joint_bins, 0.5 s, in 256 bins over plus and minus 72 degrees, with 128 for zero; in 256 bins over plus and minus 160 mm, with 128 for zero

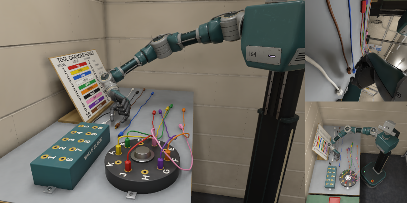R joints 64 56 -96 50 -24 82 -11, 539 -315 33, 54 61 -58, -78 62 -7, 17, tips 15 24 124, 15 69 125, 6 44 74, -10 40 66, -21 39 59. Torso joints 779. Base. Camera 808 504 404, -45 -83 -32, -88 47 1

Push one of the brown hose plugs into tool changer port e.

124 123 129 120 129 130 123 45 128 128 128 128 128 128 128 128 128 128 128 128 128 128 128 128 128 128 128
